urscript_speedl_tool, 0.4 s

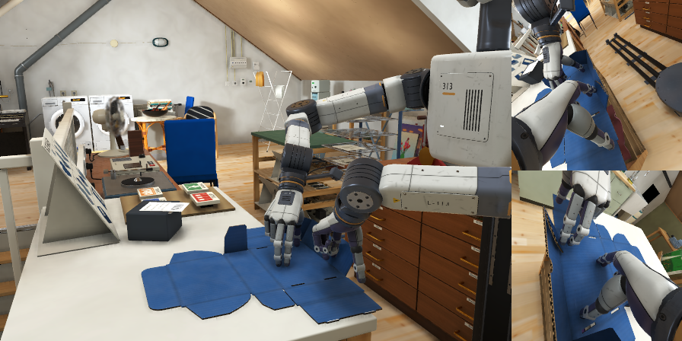R 69 399 939, -2 100 -2, -34 -2 -94, 96, tips 16 -10 123, 24 106 124, 6 107 125, -10 40 66, -21 39 60. L 169 379 818, 8 100 3, 35 0 -94, 96, tips 15 12 123, 24 -107 124, 6 -106 125, -10 -40 66, -21 -39 60. Base. Camera 1264, -1 22 98, 100 3 0

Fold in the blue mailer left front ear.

speedl(in_tool([0.000, 0.000, 0.000, 0.00, 0.00, 0.00]), a=5) # right
rq_move(0) # right
set_thumb([0.000, 0.000, 0.000]) # right
set_index([0.000, 0.000, 0.000]) # right
set_middle([0.000, -0.004, 0.004]) # right
set_ring([0.000, 0.000, 0.000]) # right
set_little([0.000, 0.000, 0.000]) # right
speedl(in_tool([-0.098, 0.126, -0.086, 0.23, -0.36, -0.02]), a=5) # left
rq_move(0) # left
set_thumb([0.000, 0.000, 0.000]) # left
set_index([0.000, 0.004, 0.000]) # left
set_middle([0.000, 0.000, 0.000]) # left
set_ring([0.000, 0.000, 0.000]) # left
set_little([0.000, 0.000, 0.000]) # left
set_base([0.000, 0.000, 0.000])
